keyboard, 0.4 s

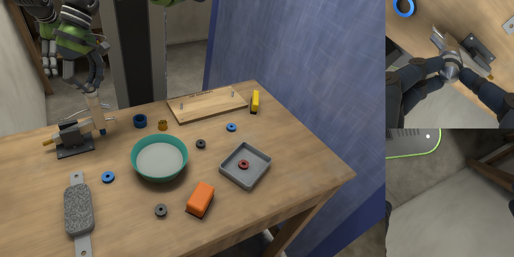R -424 457 755, 0 98 -18, 3 -18 -98, 126, tips 0 -75 146, 12 74 147, -12 74 147. L -241 371 522, 0 100 1, -47 1 -88, 14, tips 0 18 145, 12 -14 146, -12 -13 145. Camera 563, 4 70 71, 100 -6 0

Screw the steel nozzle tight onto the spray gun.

L> w1 q43 z13 thumb 0 6 0 index 0 -8 0 middle 0 -8 1
